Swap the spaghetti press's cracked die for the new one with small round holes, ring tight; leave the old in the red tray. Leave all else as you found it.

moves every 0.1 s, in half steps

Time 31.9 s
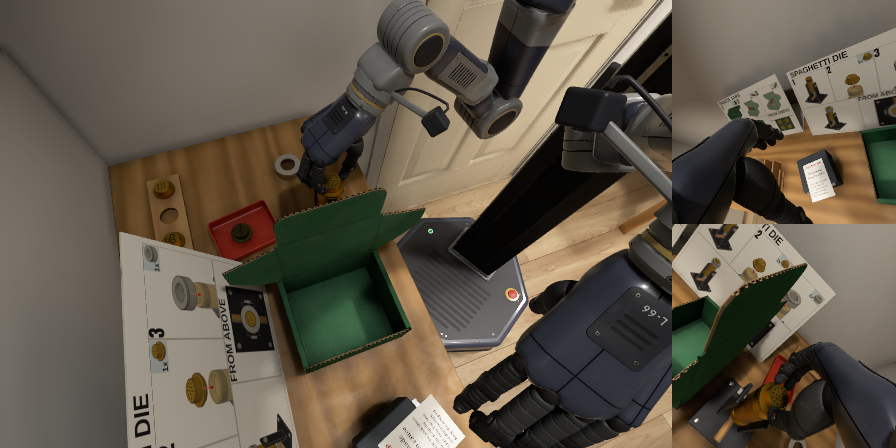C565 R504625330499600499414499448027t515526624i524568625m506567625r490543556l478541551e576627371 L541584258500600500567500574096t515512623i521394624m504394625r487393622l472396602e588586323

R488482524500502500500t500495500i500505500m500506500r500499502l500499501
R475506545t500486500i500514500m500514500r500500504l501497503
R464532562t500479501i500522500m500521500r500499505l501498505
R458550571t500482501m500517500r500499503l501499503
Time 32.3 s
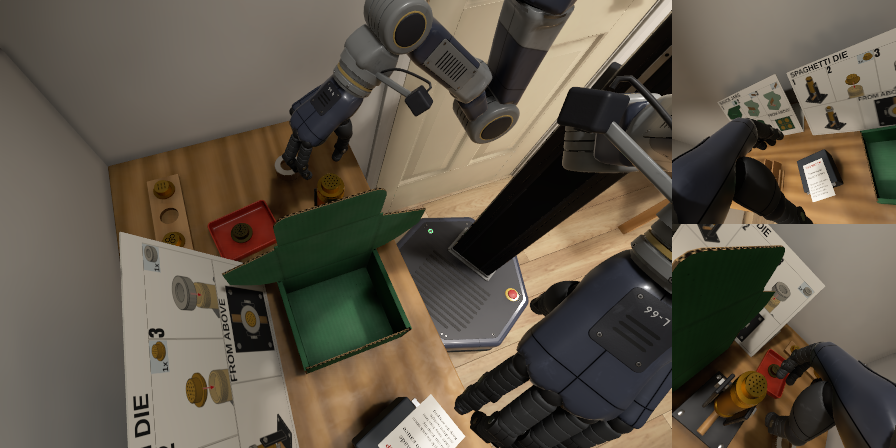C565 R498627339500600499414499449051t515514624i524580626m506580626r490542560l479539554e575627370 L542584258500600500567500574096t515512623i521394624m504394625r487393622l472396602e588586323

R457560572501502501500t500489500r500497504l500500502
R458566571r500498503l500501503
R461568568r500498503
R464570565500502500500r500500502l501500503
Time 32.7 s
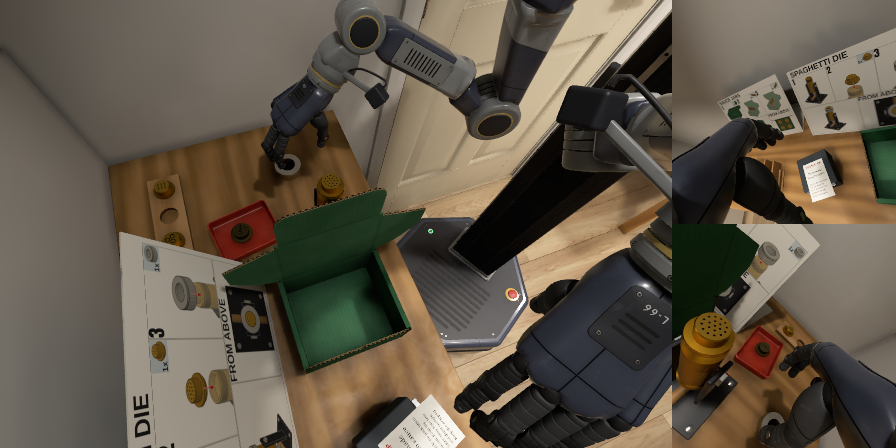C565 R488641355500600499414499449071t515504624i524590625m506590626r490540564l478540557e577627371 L542584258500600500567500574096t515512623i521394624m504394625r487393622l472396602e588586323

R464574562r500500502l500500502
R468576555501502501500
R473574546l500500501
R484556529
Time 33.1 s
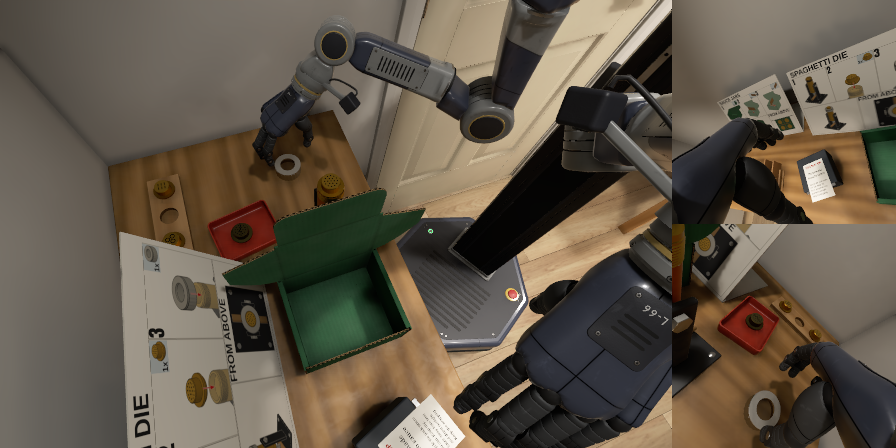C565 R481659367500600499413500450072t515503624i524590625m506590626r490540566l478539559e575627369 L541584258500600500567500574096t515512623i521394624m504394625r487393622l472396602e588586323

R495536514
R502516504
hold
R503498500
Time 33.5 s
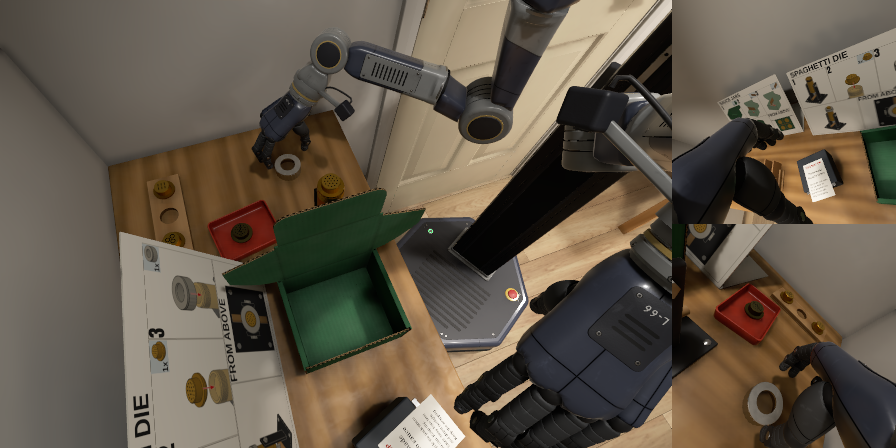C565 R480664369500600499413500451072t515503624i524590625m506590626r490540566l478539560e575627369 L542584258500600500567500574096t515512623i521394624m504394625r487393622l472396602e588586323

hold
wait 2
R503512500
R503528500
R504542501
